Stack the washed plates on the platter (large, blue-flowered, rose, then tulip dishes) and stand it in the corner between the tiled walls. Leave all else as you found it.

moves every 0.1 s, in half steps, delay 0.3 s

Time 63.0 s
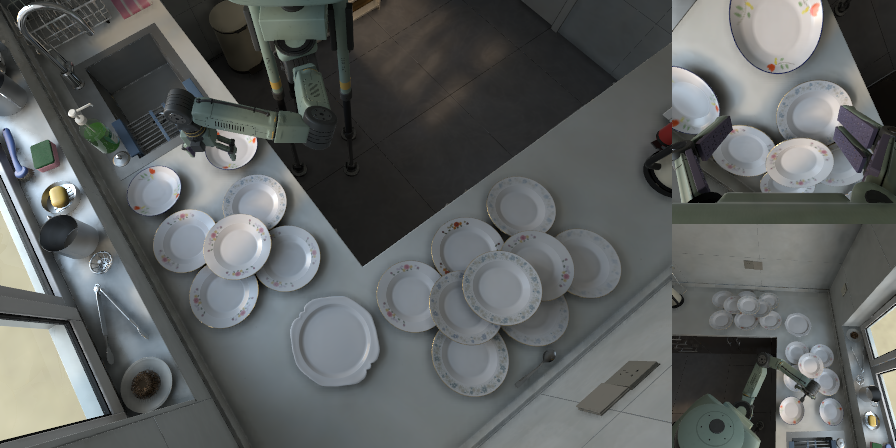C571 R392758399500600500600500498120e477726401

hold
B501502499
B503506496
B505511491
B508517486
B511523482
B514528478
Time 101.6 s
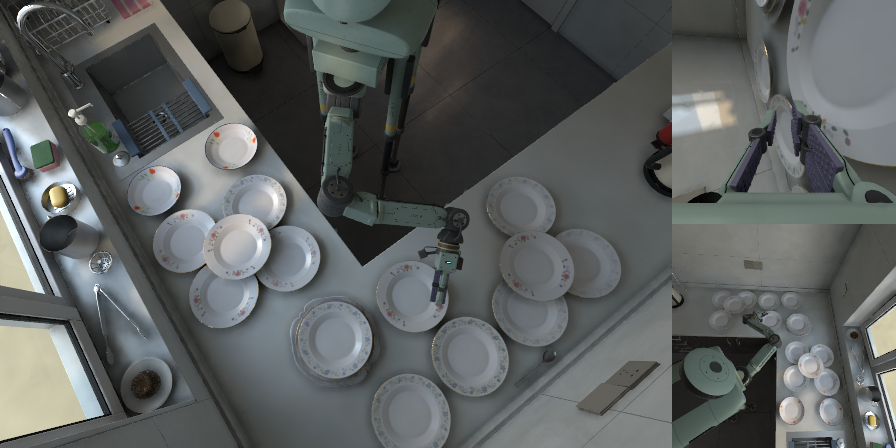C571 R568790290484539409509592538019e491745356

R549534482494494503500e546528503
R524530481497496501500e524522502
R507514488
hold
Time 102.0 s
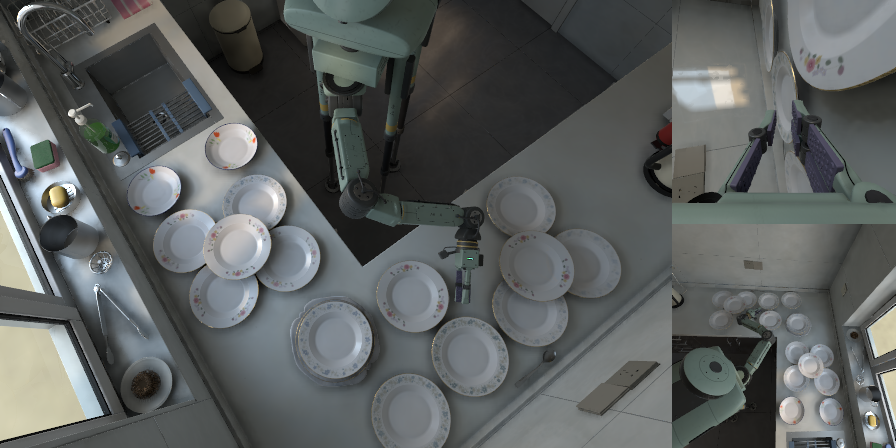C571 R587795291492527404502596527019e507750356

hold
hold
R499516477
R499528453
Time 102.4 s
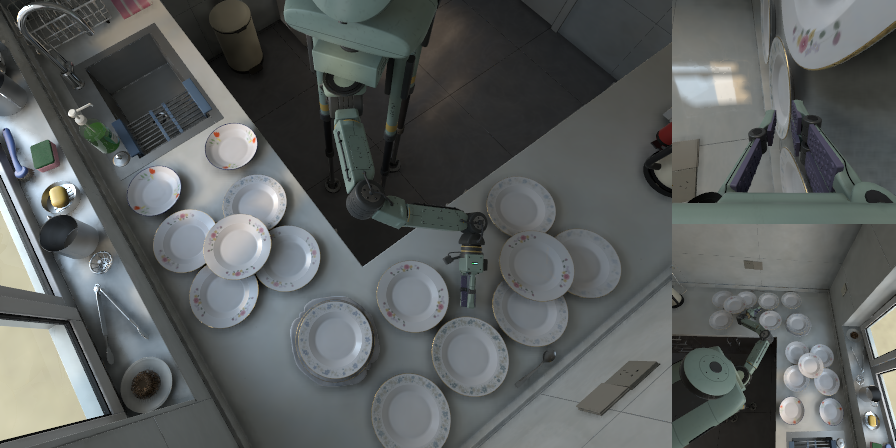C571 R591799288493525404501597525019e510753356

R496528445
R495516447
R496506461e509504500
R498502471500500500481
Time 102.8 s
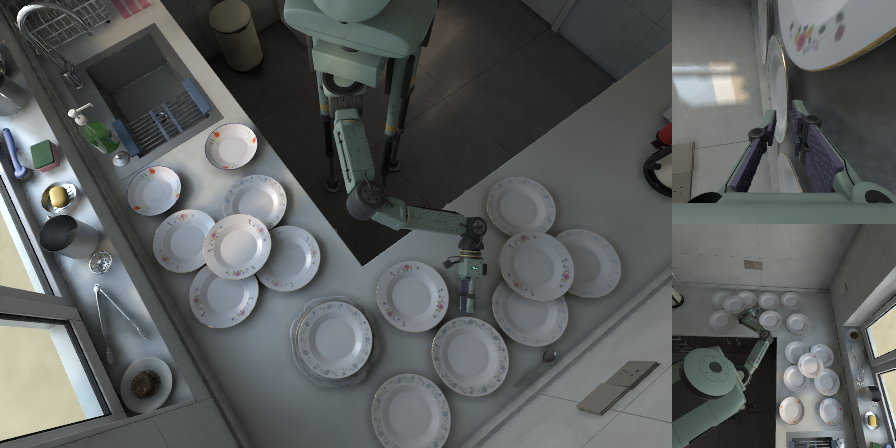C571 R590802284493526404501597526019e511755356

hold
R498498495
hold
R498494499
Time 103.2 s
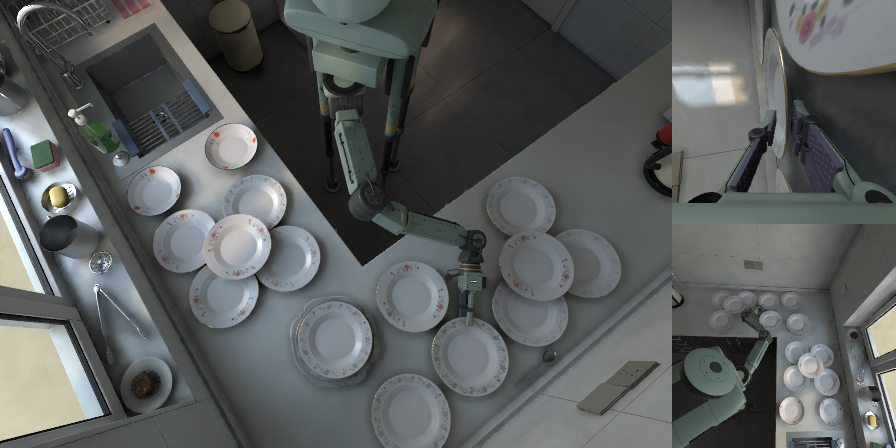C571 R590804275493526404501597526019e513757357

R493476501
R480456503
R454440504498504499500
R430438507498508499500e443454496
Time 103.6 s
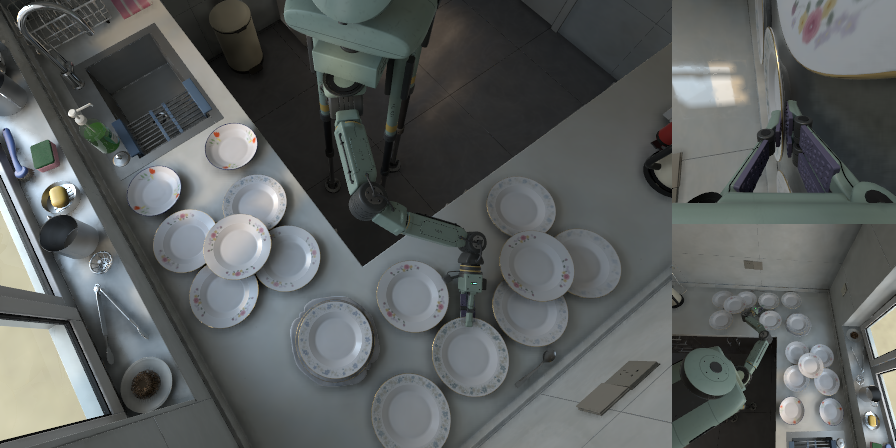C571 R590804274493526404501597526004e511756357

R410444509498512499500e432452499
R406456509498514499500e430464502
R398464510500516500500e431472505
R397470509500518500500e432476508
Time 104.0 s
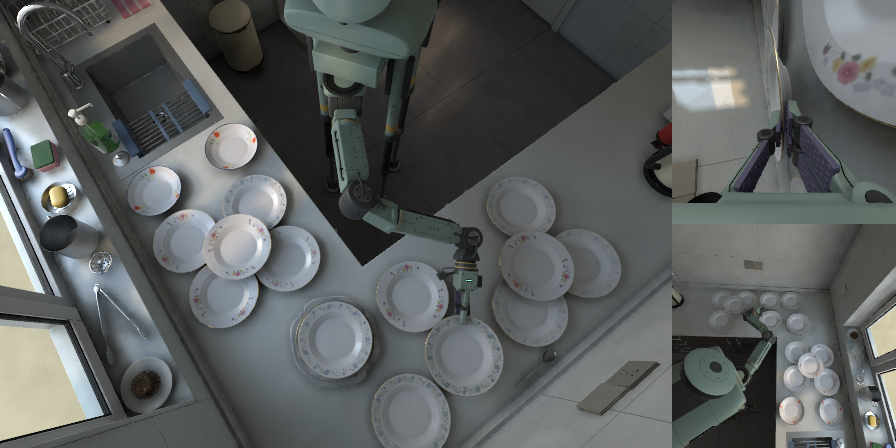C571 R579792275490528404503596528004e499747356

R392472508500518500500e432476510
R395480508500518500500e436482512
R392484508500520500500e437484515
R391486510500522500500e440484517
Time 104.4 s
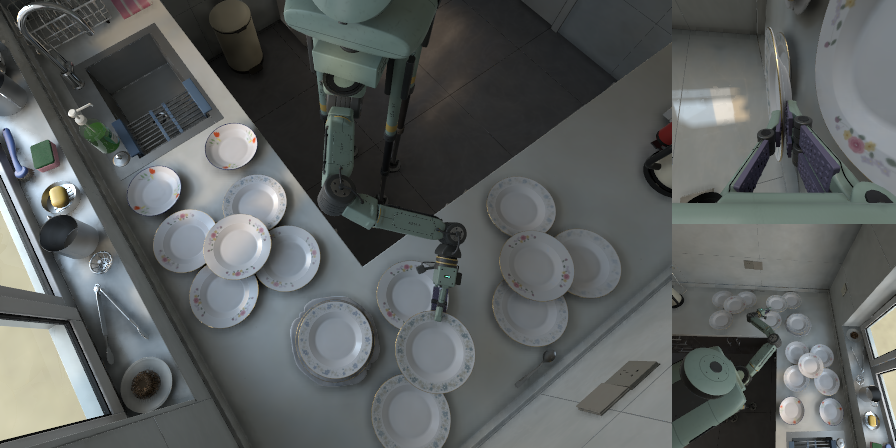C571 R560786277481530406506595529004e488743356

R394488509500520500500e441484520
R392492508500518500500e437488522
R395498508500516500500e438490525
R392502508500516500500e439490528
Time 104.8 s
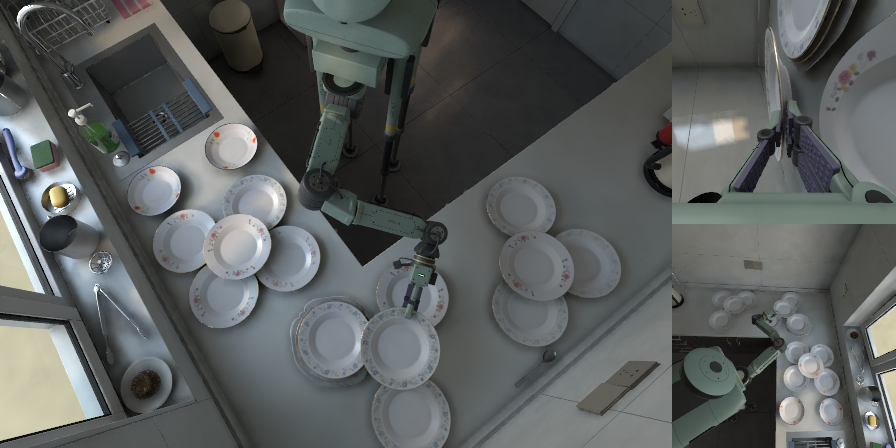C571 R538783279469533411511595531004e474739359

R394508509498514499500e437494531
R398512510497510501500e439500532
R422522509499506502500e451508526
R446528506499504502500e468510516
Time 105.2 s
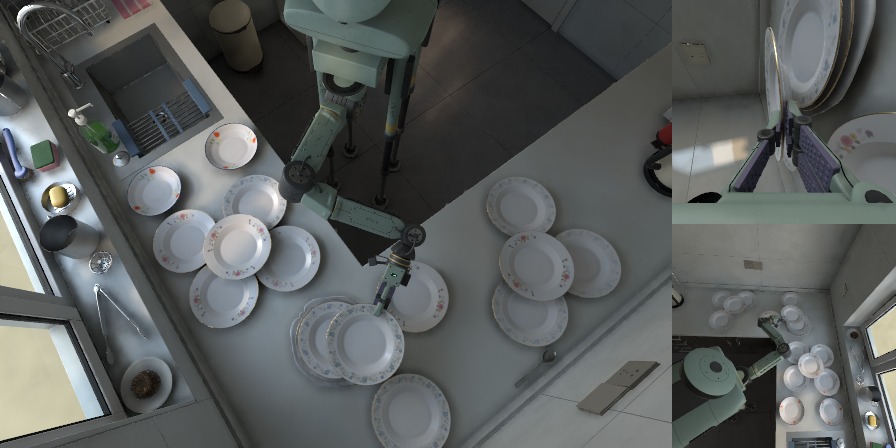C571 R516783281459535416515594532004e460736365

R471520502
hold
hold
R502496501496500503500
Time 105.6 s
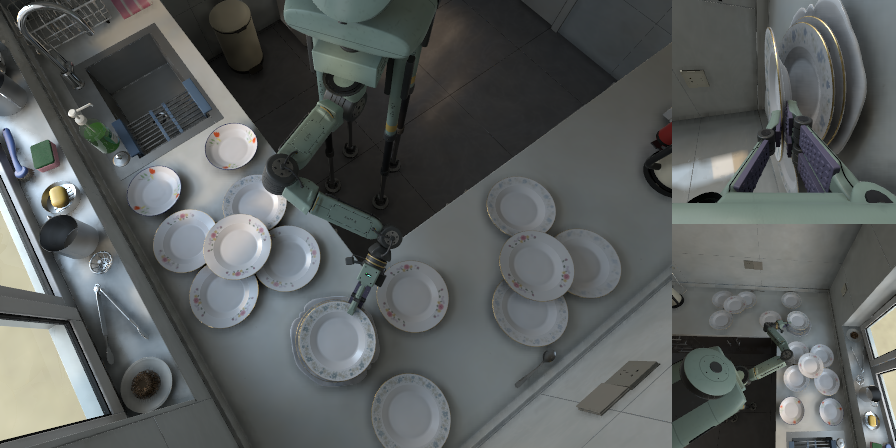C571 R498788282455536418517593531004e449738371

hold
hold
R501510503
R500522504
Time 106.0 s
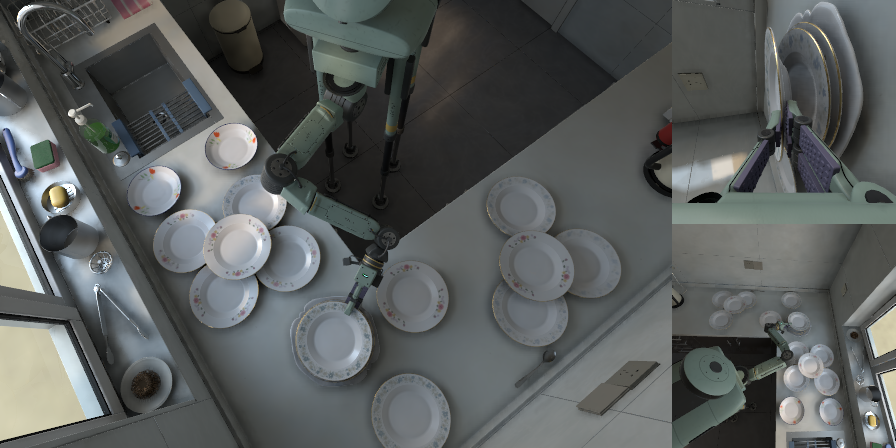C571 R498789282455535418517594531004e449738371

R500524504
R501514503
R502508501
R500506500500500500514
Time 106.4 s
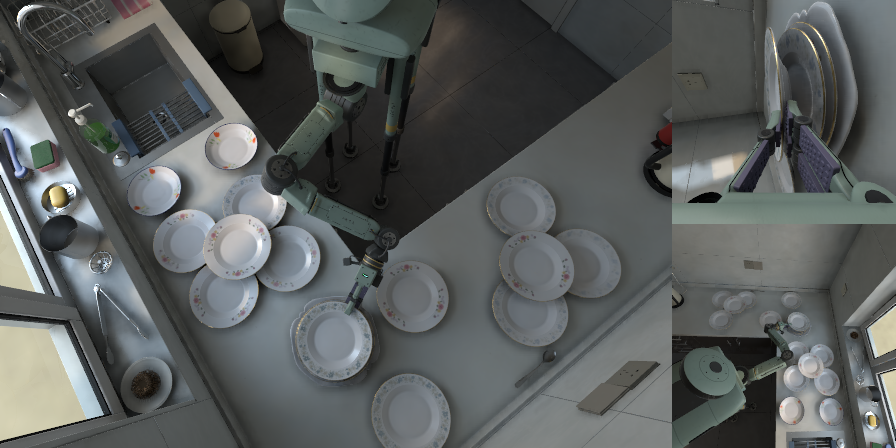C571 R498791282455535418517594531004e449739370

R500504500500500500511
hold
hold
R500498500503500499506
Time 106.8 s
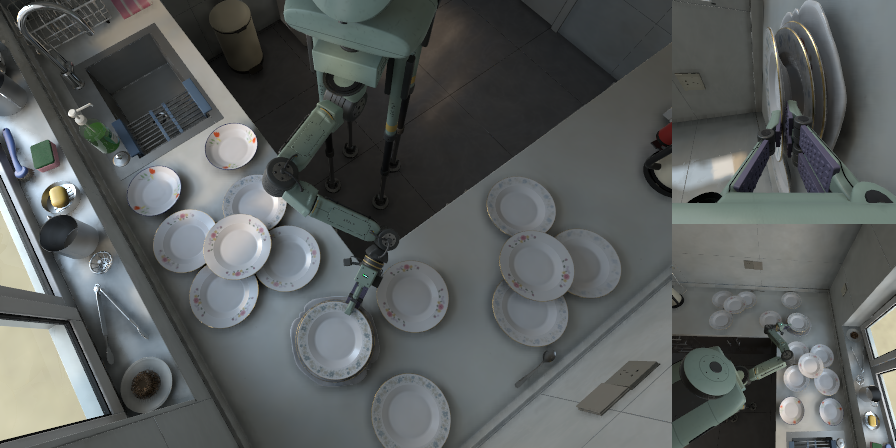C571 R498794283455535418517594531009e449741370

R497496498514500492500
R496492495527500485500e486482513
R496492495533500482500e485478515
R500496496534500480500
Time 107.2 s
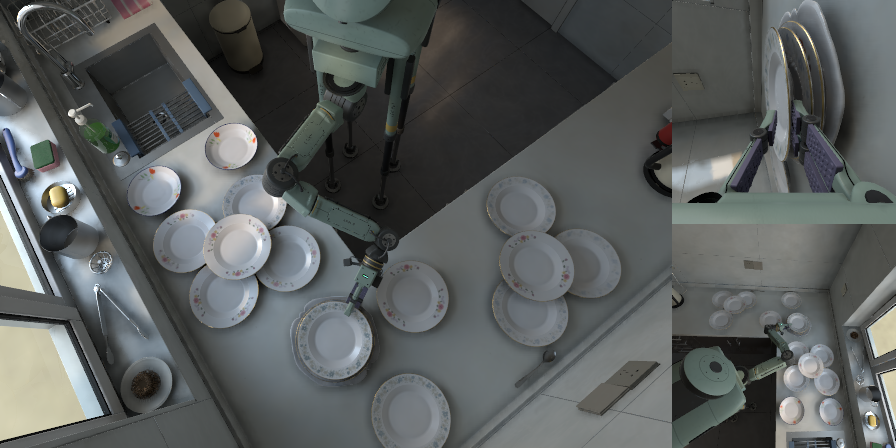C571 R498794283455537419518593532020e448741370

R499500497534500480500
R500500500531500481500
R505498507520500488500
R511496518
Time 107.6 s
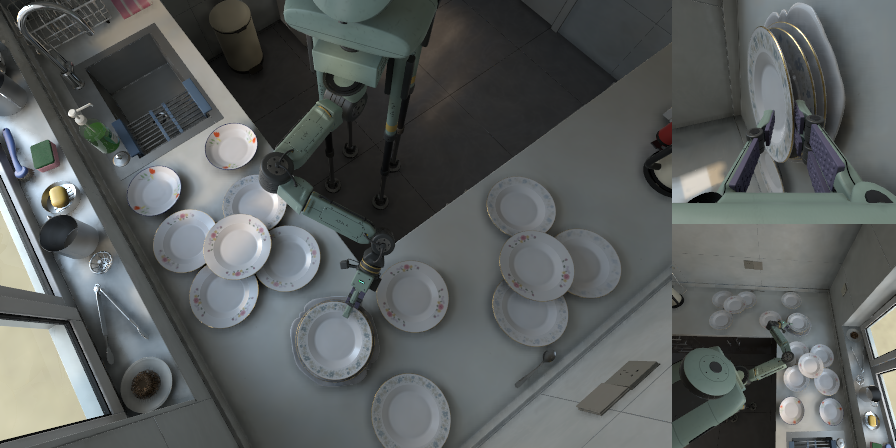C571 R497793282460558429528582550024e447738372

R514496524
R516496529e497486505
R524494543
R536492550500498500495
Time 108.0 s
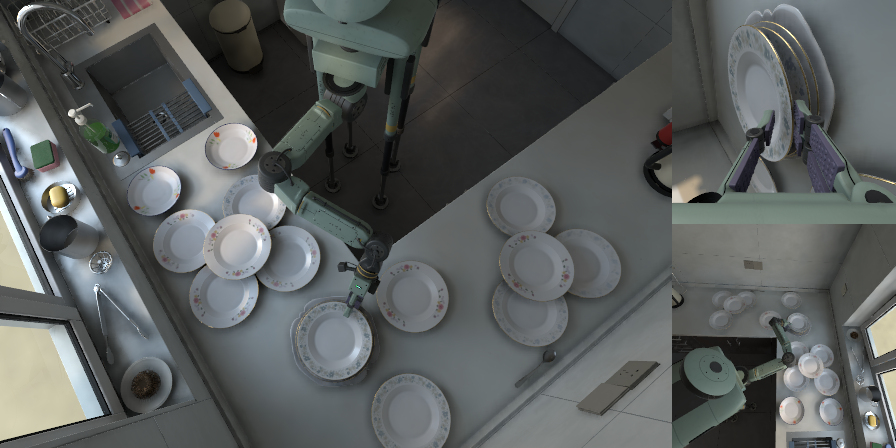C571 R498793283466571439535570562024e446738373

R559490530497494501500
R578488496492488502500
R587492455486480504500e553498468
R580498426484474505500
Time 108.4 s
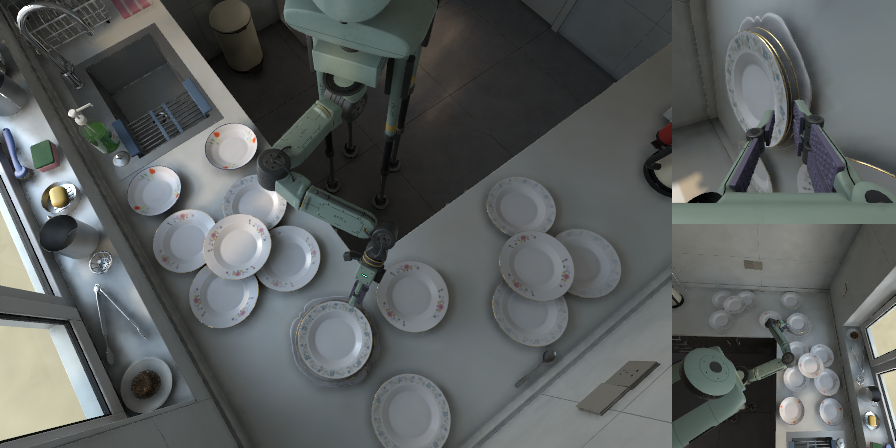C571 R503792292466571438534571562023e445736373

R567502416481470505500
R561506415476466505500
R558508413476464505500e522524485
R556510408476464505500e528524483
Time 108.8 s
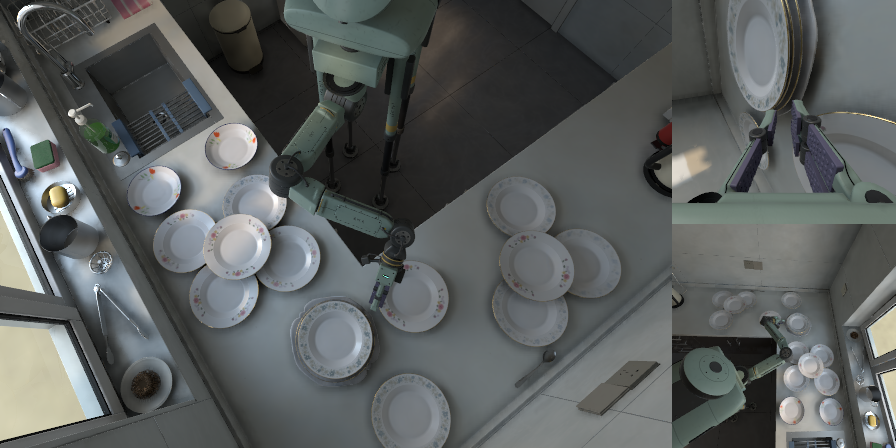C571 R522790282475563427523578559019e458738366

R552516403479468504500
R546522402482472504500
R532524419487482502500
R518522439493490501500
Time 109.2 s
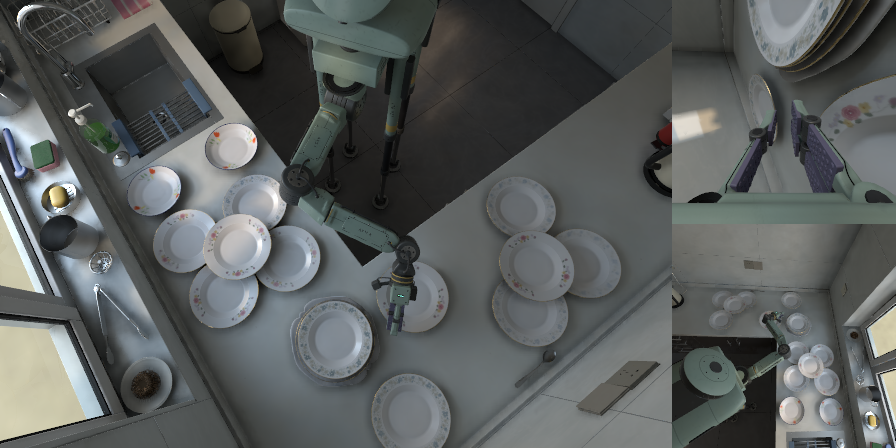C571 R533791266490551415508586551019e462742363

R509514468496494500500
R501506489
hold
hold
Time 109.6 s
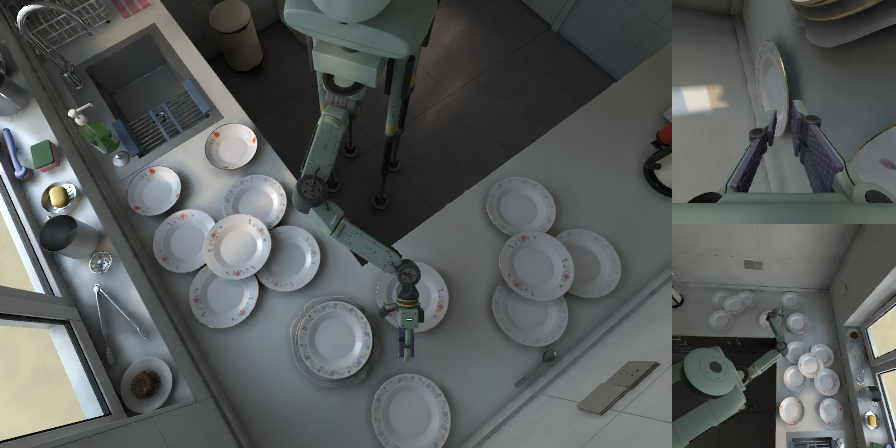C571 R540796248501543410500590543019e471751359

R499518477e516506495
R498536455497500501500
R499538444
R501526450
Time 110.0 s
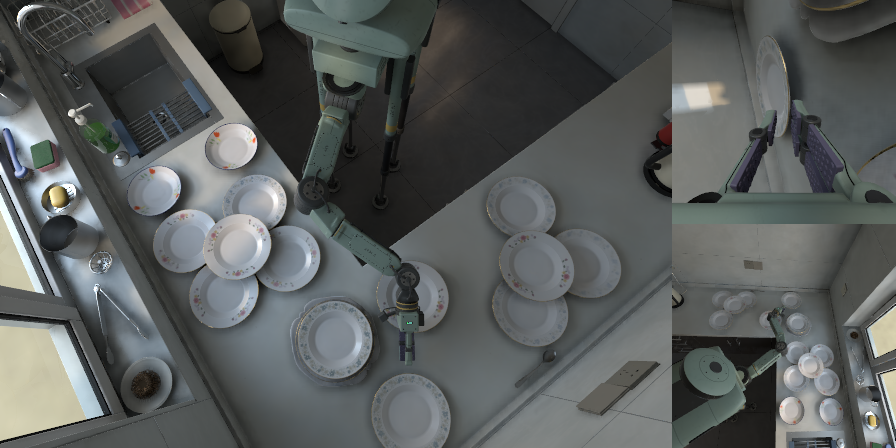C571 R540797248502542409499591542019e472751359

R501512462
R501502473
R500472479
R500448484500500500481
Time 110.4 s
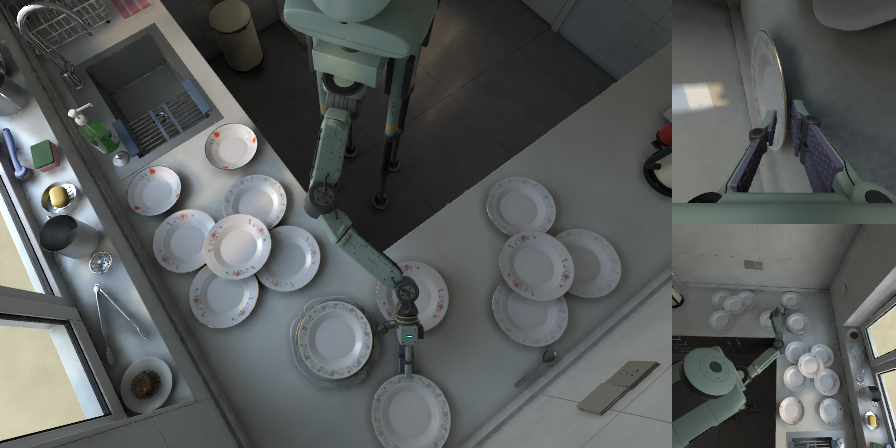C571 R540803238502542409499591542019e479756357

R499452490
R500478496
hold
R499494502
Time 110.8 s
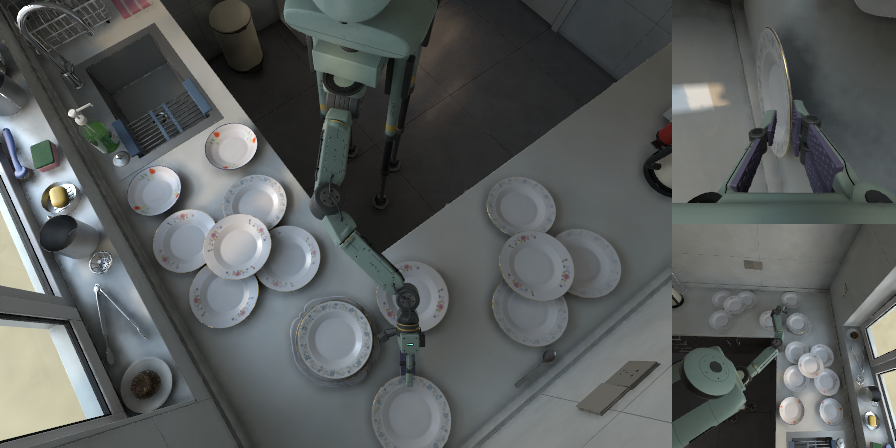C571 R541798233502541409499591541019e482755356

R493474508e487480502
R487450516500502500500e476464507
R470430534497504501500e450448516
R454428554496506500500e427446523
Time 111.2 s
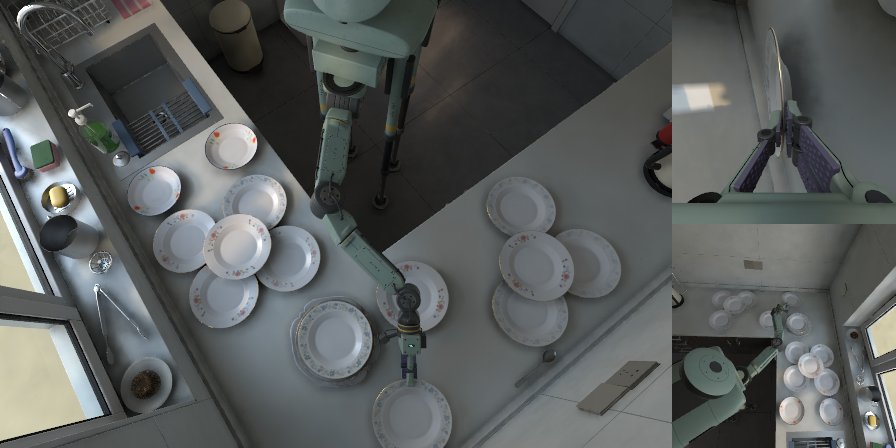C571 R540796233502542409499591542004e481752356

R437436568493510501500e416448531
R433450575493512501500e419458535
R431466578493512501500e421468538
R427476581493514501500e424474542
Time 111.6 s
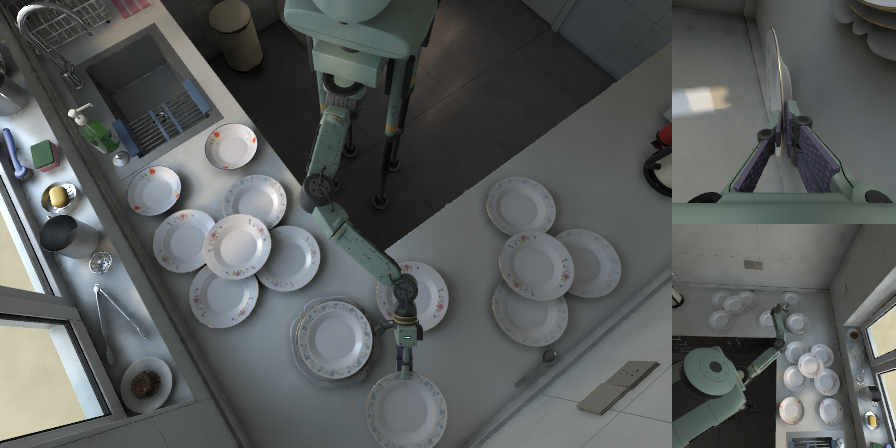C571 R535784240499542409500591542004e473744359

R425484582493514501500e427478544
R425490584493514501500e430478548
R426498583493514501500e434486548
R424508583493512501500e435494551
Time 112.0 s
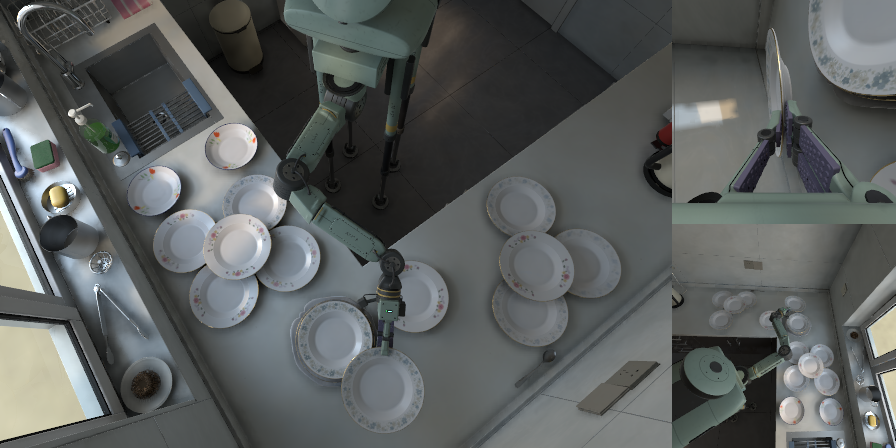C571 R520777256490539409503592539004e456736367

R424518579494510499500e437502552
R428530575496510500500e443508548
R448540556e457516536
R466546536496504500500e473524519
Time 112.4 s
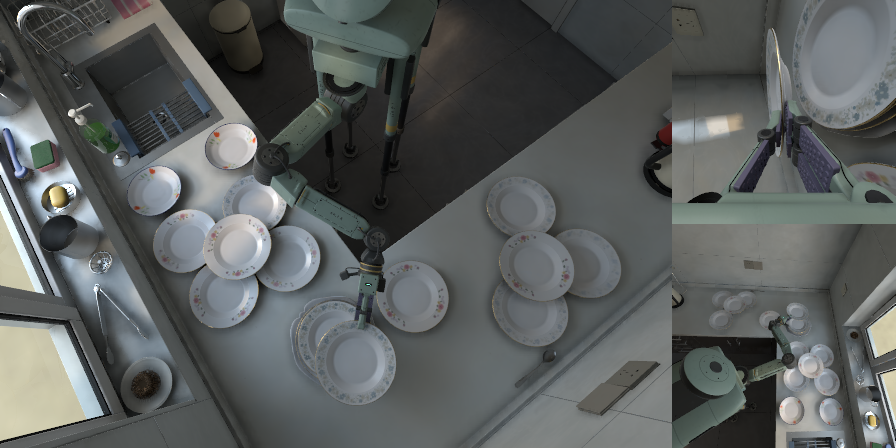C571 R502777276481536409507593535004e438732380

R485528515e487520507
hold
R499496502
hold
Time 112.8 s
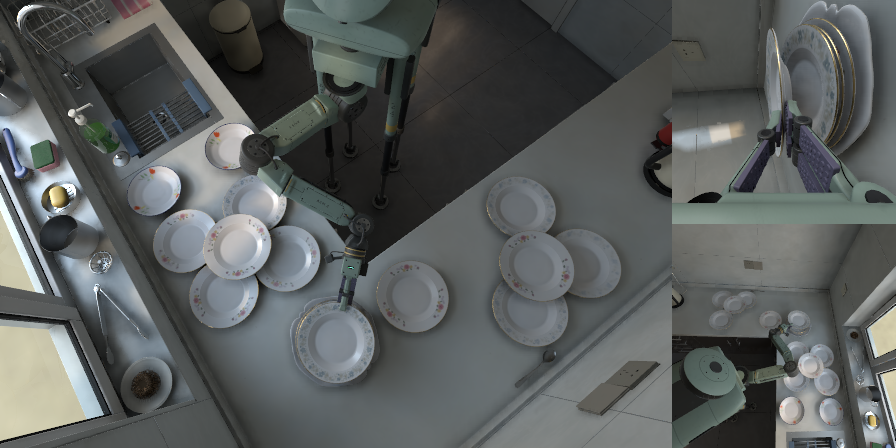C571 R493785285478535409509594534004e432735385

R500500500496500503500
R503508504
R503518506495500502500
R502520505
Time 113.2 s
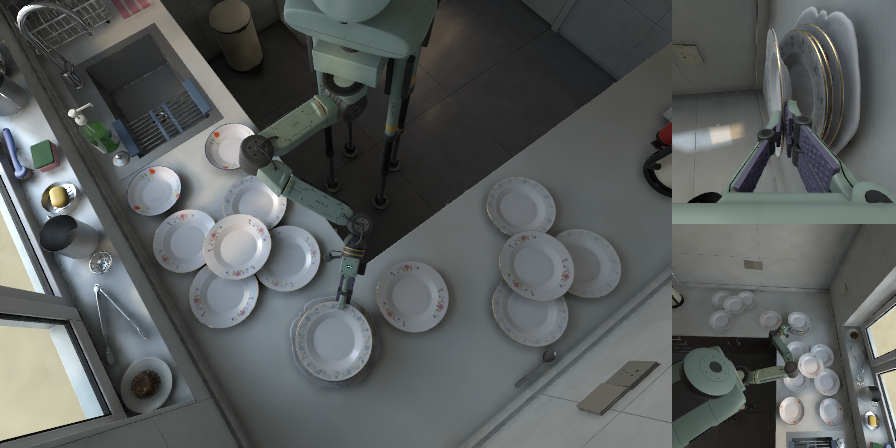C571 R492786286477535409509593534004e432736385

R499514502
R500508500
R500504500499500502514
R500502500499500502511
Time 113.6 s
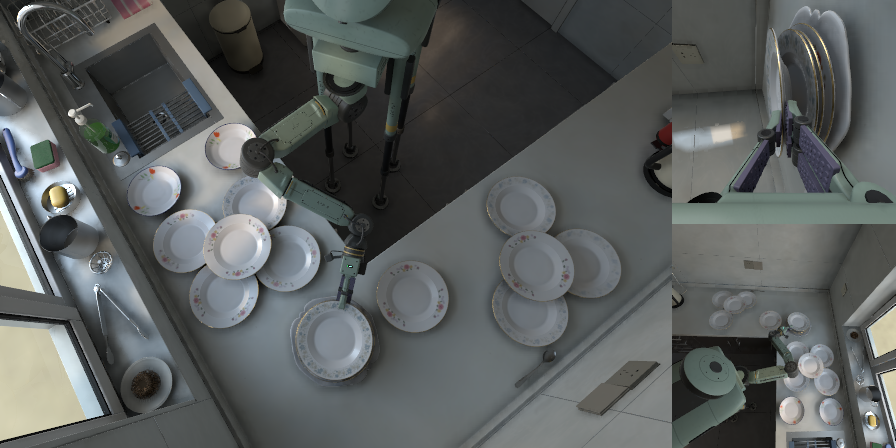C571 R492790287477534409508594533004e432739384

hold
hold
R500500500503500499505
R499496497516500495500
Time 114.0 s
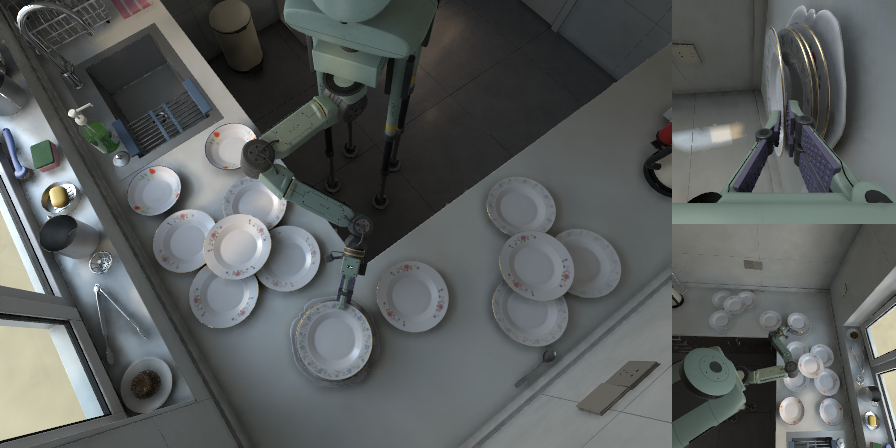C571 R492791287477534409508594533011e432740384

R497492494530500492500e505460507
R497492494537500491500
R499496497540500490500
R501500498540500490500
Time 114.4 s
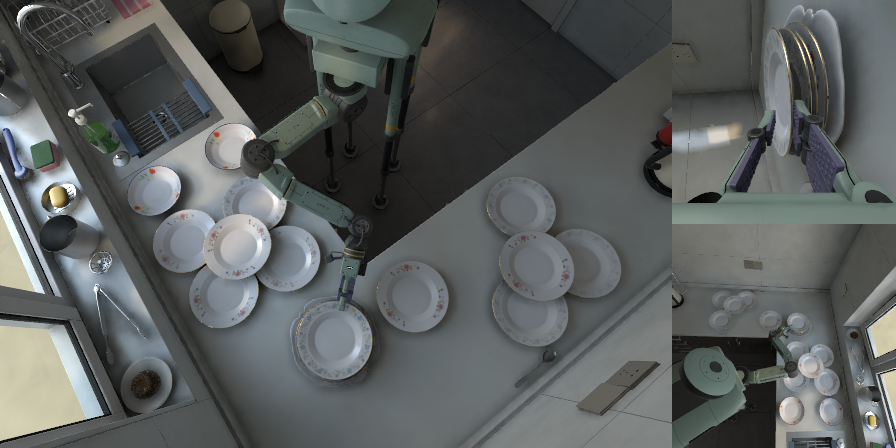C571 R492791286477539411509592538023e432738384

R502500501535500490500
R504498509522500494500
R505496519e499486506
R507496529e497486510
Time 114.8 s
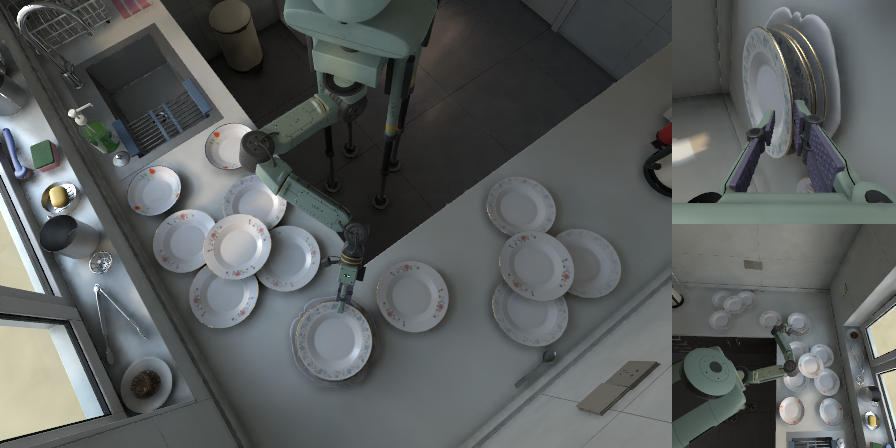C571 R492790285481566427516575564023e434730385

R508496534500500500500e492488514
R512494548e483500518
R520494559500500500496e478518515
R545490564498496499500e489518503
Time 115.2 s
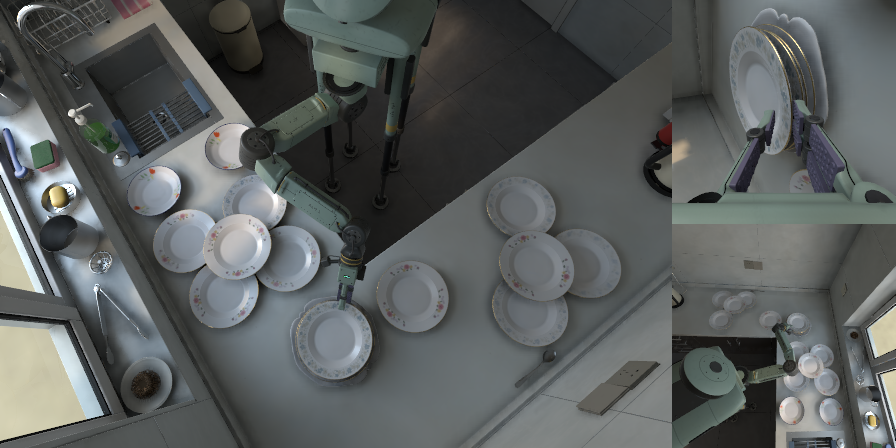C571 R493790289482571431517571568023e434728386

R572490561497492498500e509504489
R594490548494484499500e525496475
R605494534492478498500e529500468
R611498523490474494500e532510463
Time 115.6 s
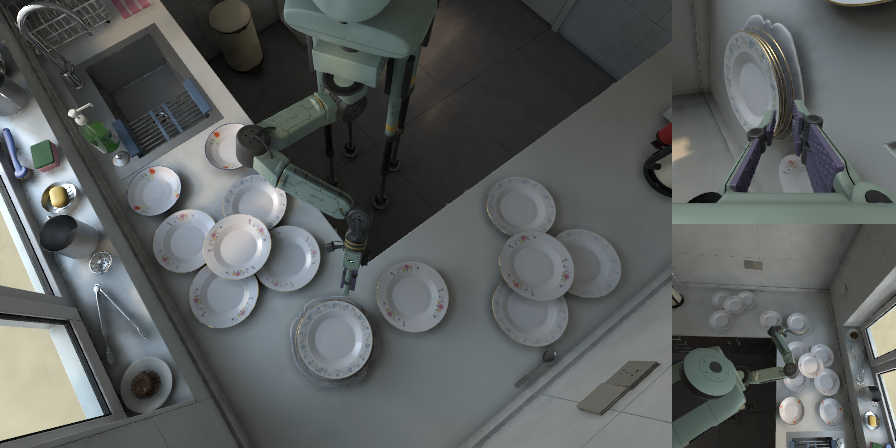C571 R500788302484570430516571568019e432729388

R616498519488470493500e535514462
R613500515485466494500e530518466
R604500515485466494500e526522471
R600500517485464494500e521522475
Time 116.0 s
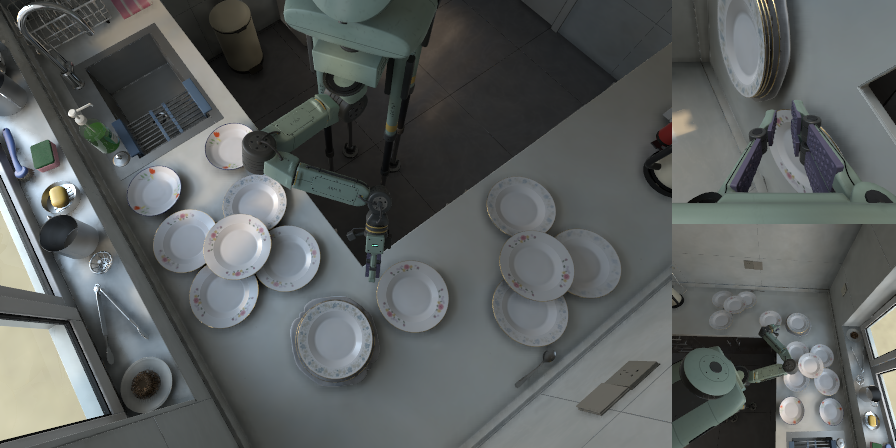C571 R522787309498565424507576565019e439731380

R595500519485464494500
R593500522485464494500
R588500524485464494500
R587502528483464493500e517530482
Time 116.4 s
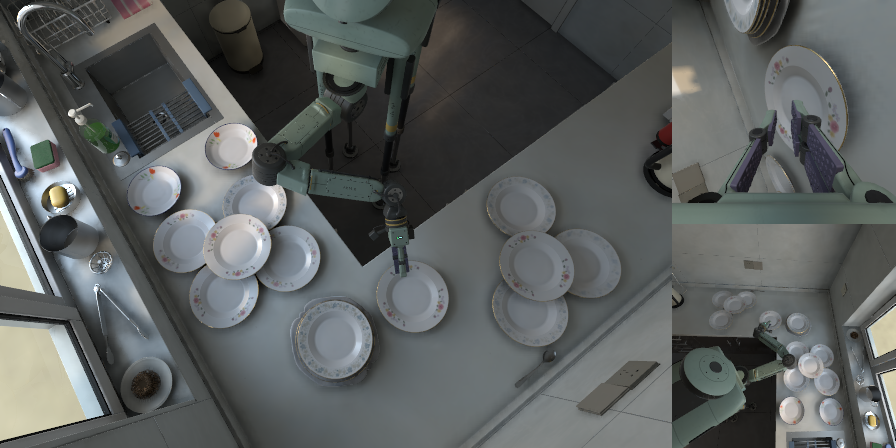C571 R544787313520557420495582557019e444735374

R587502533483464493500
R584502538485464494500
R587502542485464494500
R586504543485466494500
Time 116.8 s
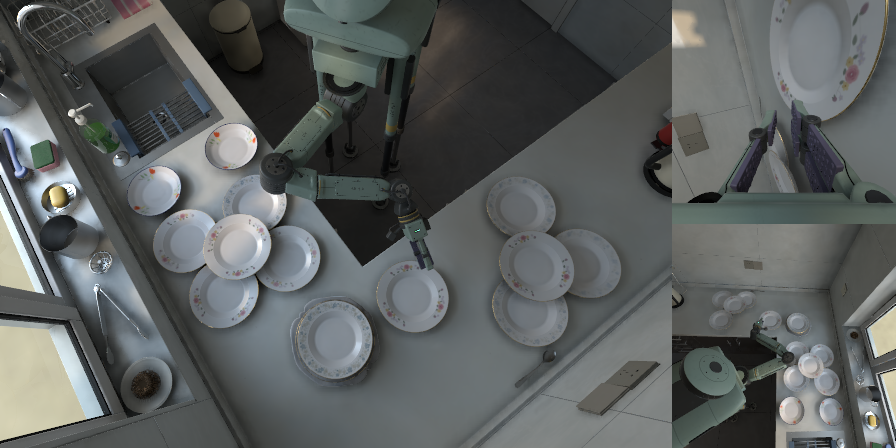C571 R560787317540548421487588546019e447740371

R592506549485464494500e533538477
R596508554485466494500e544536474
R599508553488470493500
R600512547490474494500
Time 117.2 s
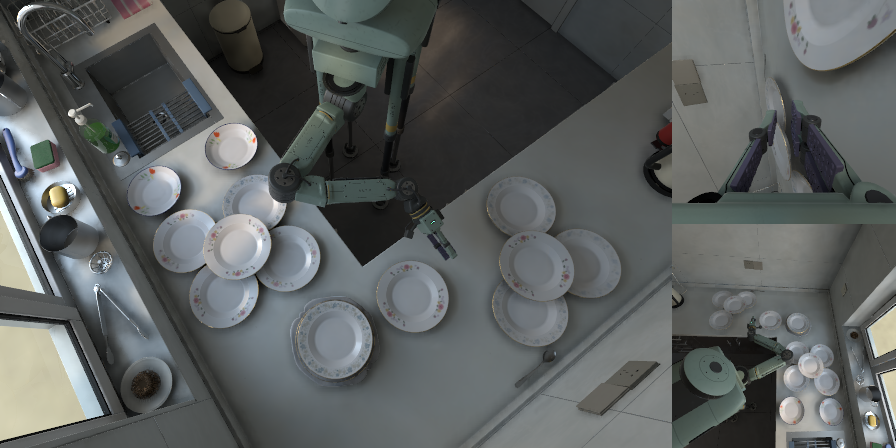C571 R581787327563536431480593530019e455749366

R595514535490478497500
R579516519494486499500
R562516505
R531510497
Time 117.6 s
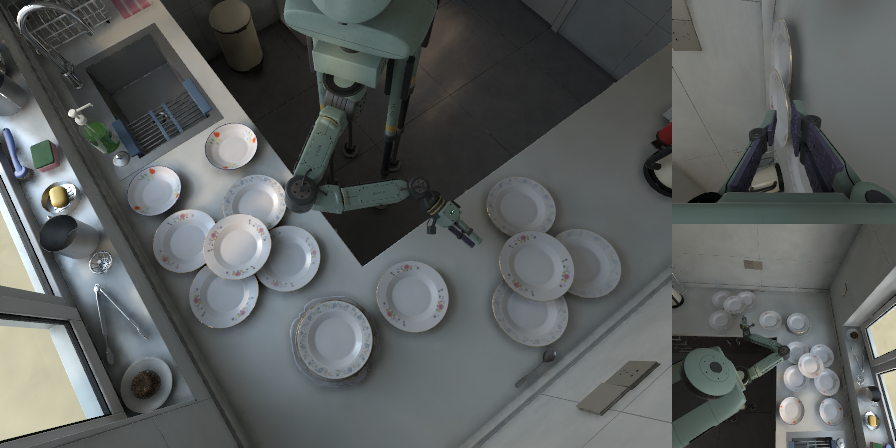C571 R599789337576528442479596519019e464755361

R510504499
hold
hold
R520514484498498499500e520510497
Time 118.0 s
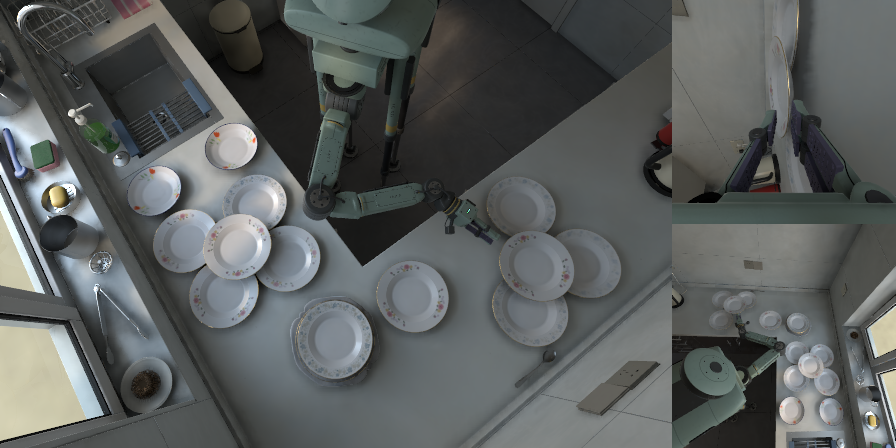C571 R612792339580526446478596515019e476760358

R543528469e538522494
R550528464e548518492
R545518468e547514494
R534506476e532502495
